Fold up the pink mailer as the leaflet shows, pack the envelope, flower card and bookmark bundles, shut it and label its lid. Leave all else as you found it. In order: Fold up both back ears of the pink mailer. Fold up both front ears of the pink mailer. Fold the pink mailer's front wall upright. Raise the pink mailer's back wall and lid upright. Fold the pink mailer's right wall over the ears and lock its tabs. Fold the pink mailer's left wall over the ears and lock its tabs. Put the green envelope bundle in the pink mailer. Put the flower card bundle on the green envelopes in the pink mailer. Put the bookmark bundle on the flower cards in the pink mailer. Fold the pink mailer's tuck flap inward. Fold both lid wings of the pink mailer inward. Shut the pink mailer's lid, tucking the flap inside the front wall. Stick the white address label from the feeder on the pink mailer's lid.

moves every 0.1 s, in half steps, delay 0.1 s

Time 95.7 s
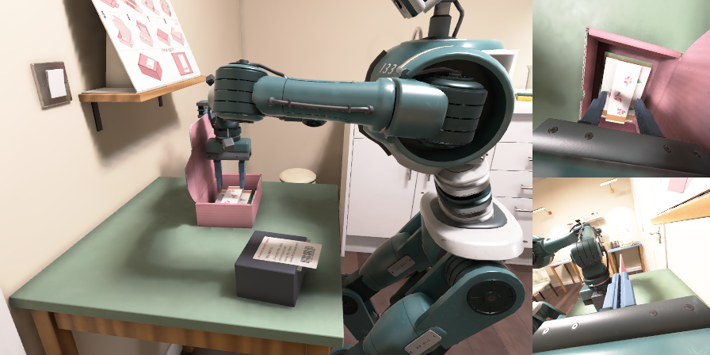C522 R458549483489500401401501511002e538559535 L473591459499600502400498510049e489522389

R514504497503500520500 L497454396522498505500e510468354
R526506496506500542500 L490462383524496505494e524488338
R544512494507500564500 L472462385527498502500e538506349
R556520495510500584500 L452460396528500497493e548514365
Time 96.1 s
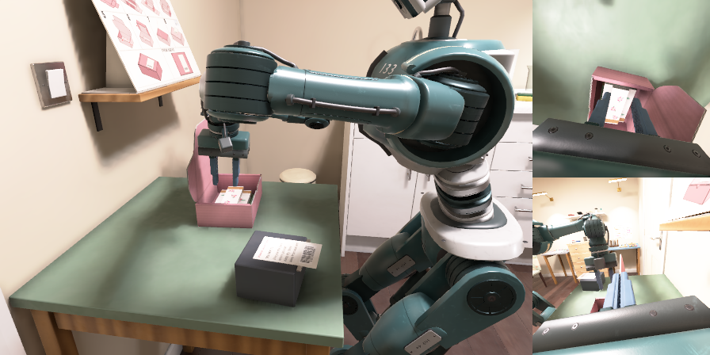C522 R462550482489500401403480511002e541561536 L472581436494598518400492507037e491515359

R556528495511500598500 L432462424528504495500e538520411
R549536496513500604500 L420464451525506494500e520522456
R536542497514500608500 L431474480519506493500e504512491
R526548498514500610500 L452482497512506497500e494504510
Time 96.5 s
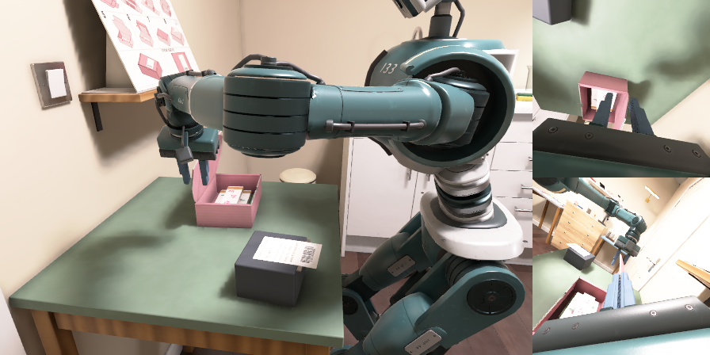C522 R473555481489500401442419506002e552570539 L457573421498592538400495508030e499519338

R515550501514500610500 L476492504506504499500e494502510
R502550501514500610500 L492498502502500500497e497502505
R492548502514500610500 L498500500500500500497
R484544504514500610500
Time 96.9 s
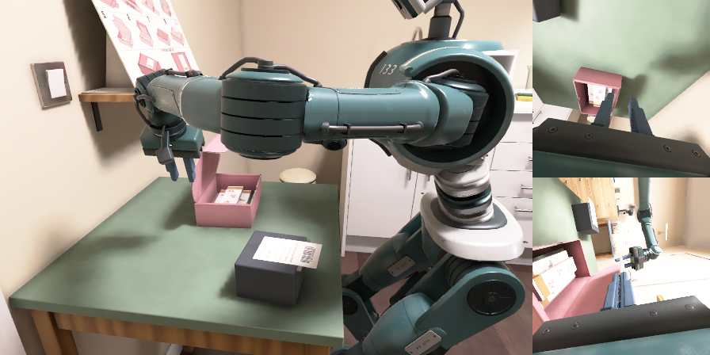C522 R476565481489500401521402497002e556579534 L453571421500591542401495510027e498520339

R476538504514500608500
R472532503512500602500
R472522503511500588500e474492479
R474514504509502572510
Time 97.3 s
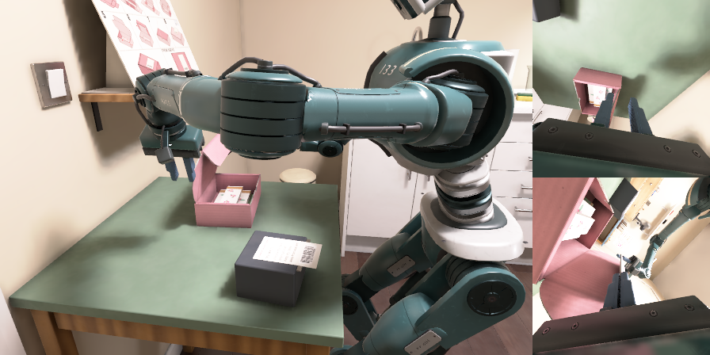C522 R471573481489500401583445491002e551582526 L452571422500591542401495510027e498520339

R484504504506502542508
R496500509 L500502500
R502498534501500498500
R506496560500500492504
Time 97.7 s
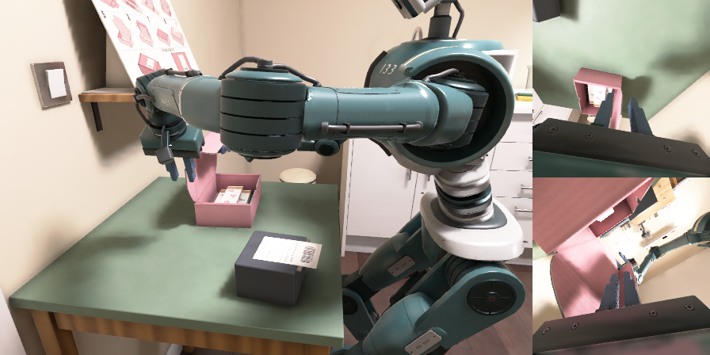C522 R468574483489501401594468489010e548581525 L453571422500591542401495510027e498520339

R511496561500500492500
R514498550503500497507
R513494554517498504500
R508492560537494508503
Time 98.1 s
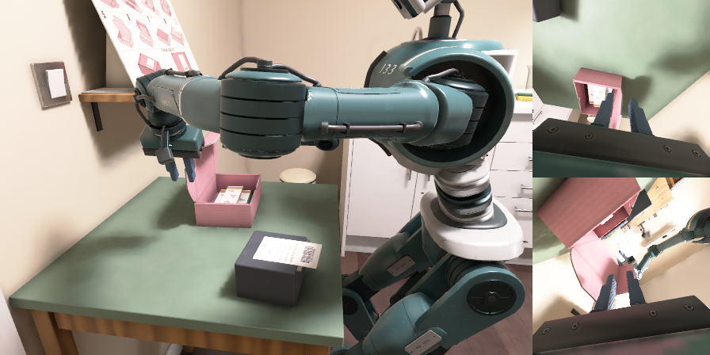C522 R471573496489504401593465489020e549578530 L452571422500591542401495510027e498520339

R494486551561490512500
R481482540580488518503
R473480531592486521500
R470480530596486522500
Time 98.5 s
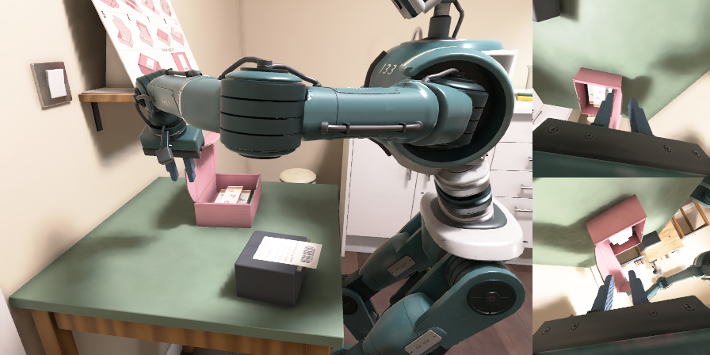C522 R469570507493550414597483483026e544564538 L452571422500591542401495510027e498520339

R474490519585488519500
R478504510568490517500e482456502
R483516498542494510500
R492518492522498505500
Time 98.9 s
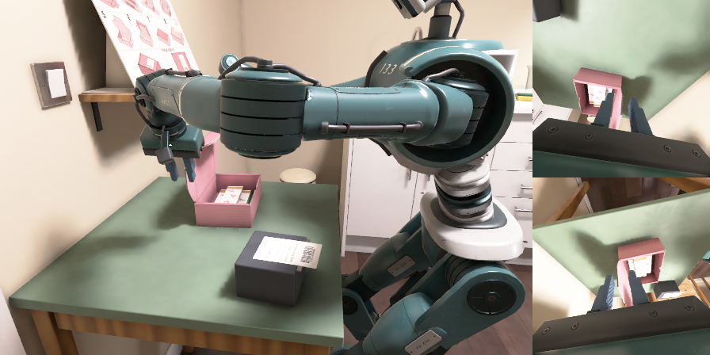C522 R463568511490588454599505488026e538550539 L452571422500591542401495510027e498520339

R498514490
R499506496
hold
R500500500
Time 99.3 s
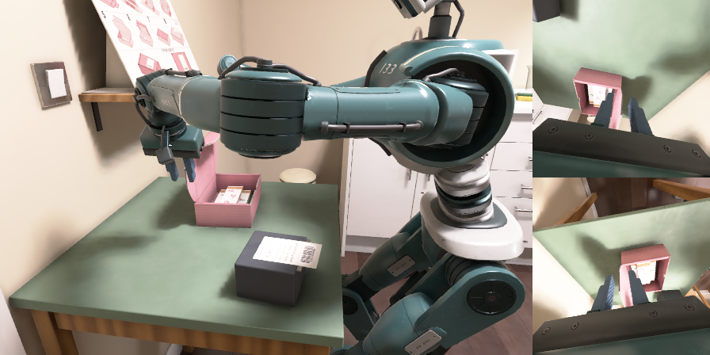C522 R463571509489591460599507489026e538550539 L452571422500591542401495510027e498520339

R499502496500498500500 L499502502
R490508484499494496500 L497508521499498496500
R480516470500490492491 L495516538498498492490
R483518465500492492500 L496518542499500494500
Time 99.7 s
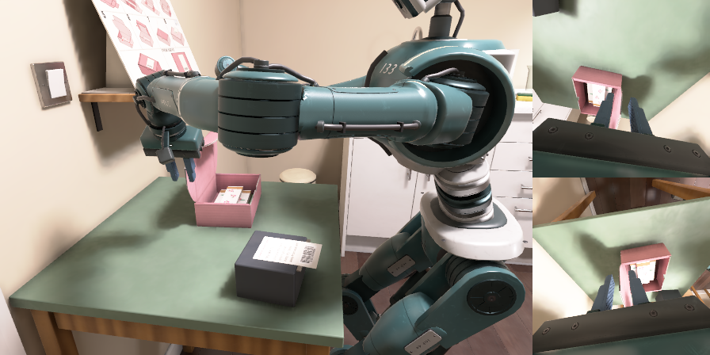C522 R461572507492591459600505492026e536549537 L452572425502591541400497510026e497520341

R492512467 L500512535
R499506480 L503506522
hold
hold
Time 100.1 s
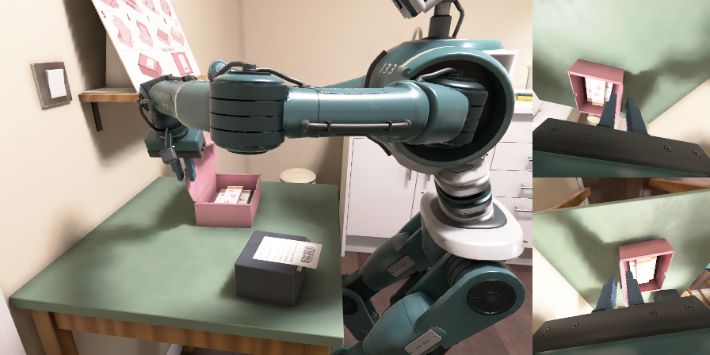C522 R460574501496591459600502494017e532549532 L452575431503591541400499510017e494521347

R500500500498500500489 L500500498500500500489
hold
hold
hold
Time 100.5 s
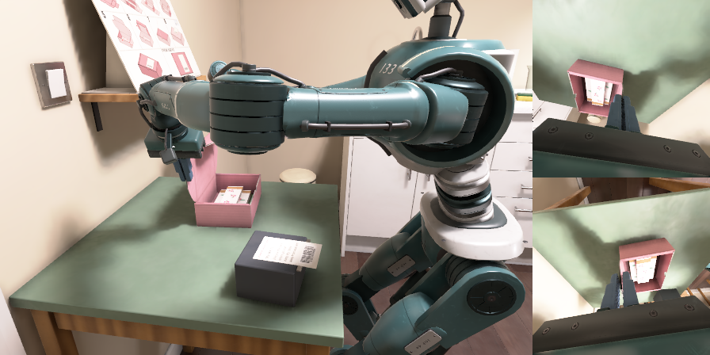C522 R460574501496591458600502494003e532550533 L452575431503591541400499510003e494521347

L500500500500500500495
hold
hold
R498498500500500502495
hold
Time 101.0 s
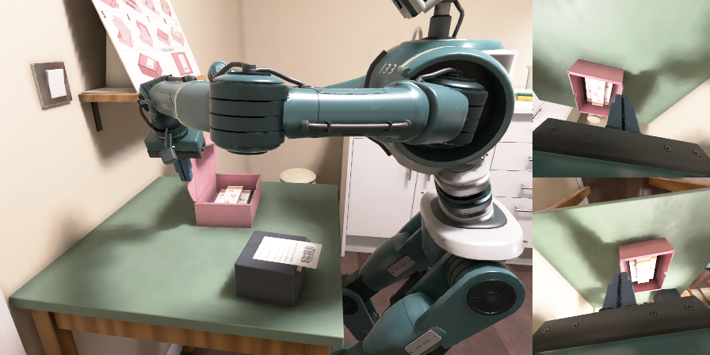C522 R460574501496591458600502494003e532550533 L452575431503591541400499510002e494521347

hold
R500498500500500500500
hold
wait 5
R510498500500522502500 L510500500500478498500
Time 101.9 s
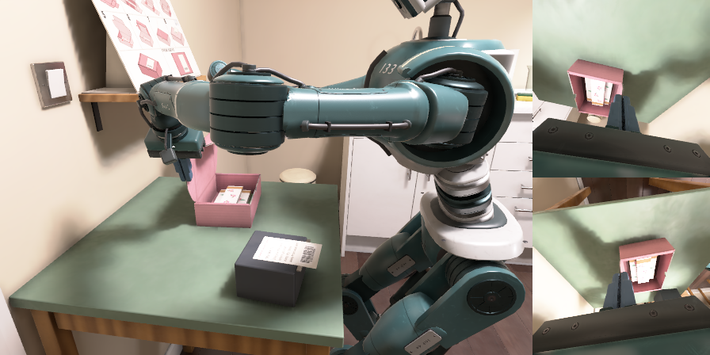C522 R459574501496591458600502494002e532549532 L452575431503591541400499510002e494521347

R520500497499546502500 L519502502500454500500
R527500491498564500500 L528502504500436500500
R528500487498576499500 L531502507500426498500e511466487
R528500481498580500500 L530502511500422498500
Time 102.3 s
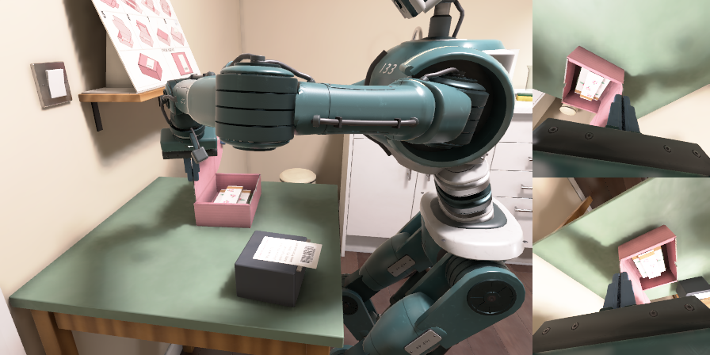C522 R464574500480591463590503457002e539555538 L456575431487591540404498473002e496519343

R527502477497582503500 L529502518500422500500
R523502474497580503500 L527502520500422502500
R519502469497584503500 L526504524500418502500e476506553
R516502463495590503500 L522504530502410501500e467526578
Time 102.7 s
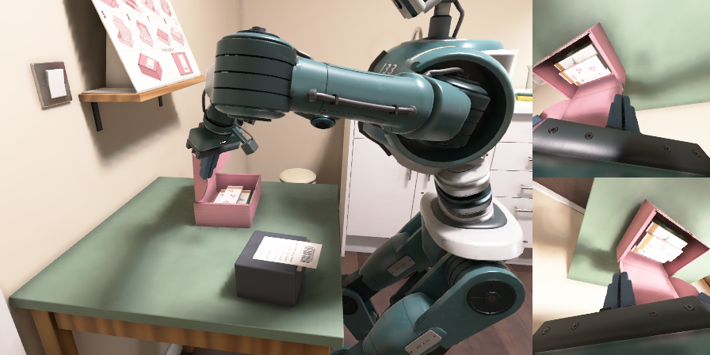C522 R469575495459589481548503412002e547562541 L462575435465590527436498423002e496512346

R514504464494588508500 L520506532504412507500
R515508468494578516500 L520510530506424515500
R519514477494554528500 L523518519507448527500
R523522486497526540500 L528526506507474539500
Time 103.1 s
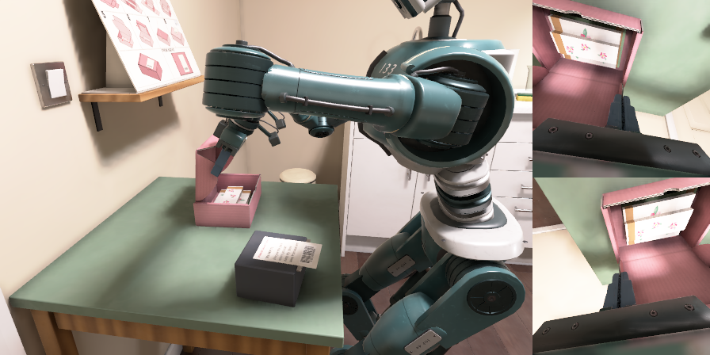C522 R473576488446584508488501401002e544568534 L467576441447585504492500400002e490515364

R529532493502508551500 L530534497506490550500
R531538499503502557500 L532542494503498557500e492530562
R529542499504502559500 L528546495504498559500e497546581
R523542501505502556500e597534518 L522546497503498555500e502560584
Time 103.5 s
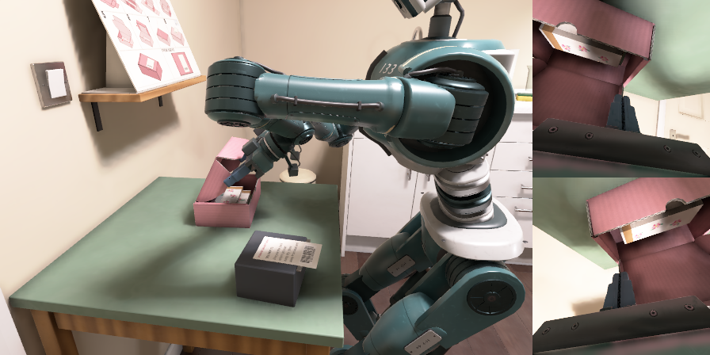C522 R479584487418556513482496402002e559578538 L473583441418557505497504400002e488520376

R516538498504500549500e553510508 L516542496503498547500e506562575
R510530500503498536500e560514502 L509532496503498536500e509550555
R504518501501498522511 L503522497501498522500
R502508501 L501510498
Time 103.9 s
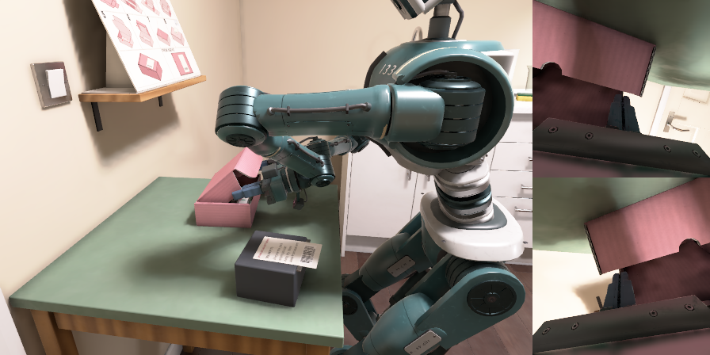C522 R482591486404525514484494402002e576584540 L477591441404527506495506400002e489532391

R500504500
R498502500500500500500
R508498498 L500502500500500500500
R522494497
